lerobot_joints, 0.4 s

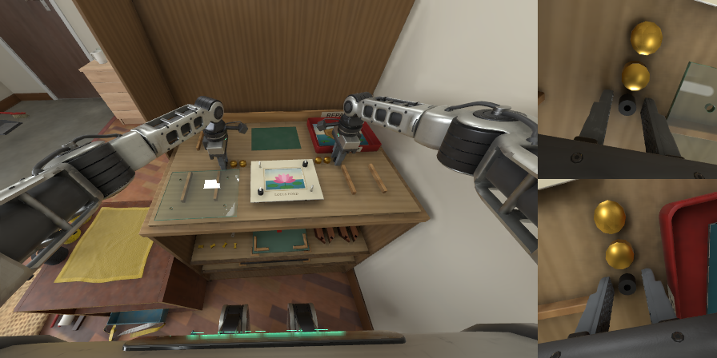R joints 78 24 -99 42 93 -73 -75, 590 -261 805, -1 0 -100, 100 4 -1, 32. L joints 67 15 -70 49 65 -85 -57, 574 151 805, 0 0 -100, -100 -4 0, 32. Torso joints 405. Base. Camera 116 -2 1273, 63 -1 -78, -2 -100 0
{"right_j1.pos": 78.1, "right_j2.pos": 24.3, "right_j3.pos": -98.9, "right_j4.pos": 41.8, "right_j5.pos": 93.1, "right_j6.pos": -73.0, "right_j7.pos": -74.5, "right_grip.pos": 29, "left_j1.pos": 66.6, "left_j2.pos": 15.5, "left_j3.pos": -70.5, "left_j4.pos": 49.2, "left_j5.pos": 64.9, "left_j6.pos": -84.6, "left_j7.pos": -56.9, "left_grip.pos": 29, "t1.pos": 405.4, "forward.pos": 0.0, "left.pos": 0.0, "turn_left.pos": 0.0}

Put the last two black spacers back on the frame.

{"right_j1.pos": 78.1, "right_j2.pos": 24.4, "right_j3.pos": -98.9, "right_j4.pos": 41.8, "right_j5.pos": 93.1, "right_j6.pos": -73.0, "right_j7.pos": -74.5, "right_grip.pos": 7, "left_j1.pos": 66.6, "left_j2.pos": 15.5, "left_j3.pos": -70.5, "left_j4.pos": 49.2, "left_j5.pos": 64.9, "left_j6.pos": -84.6, "left_j7.pos": -56.8, "left_grip.pos": 12, "t1.pos": 405.3, "forward.pos": 0.0, "left.pos": 0.0, "turn_left.pos": 0.0}
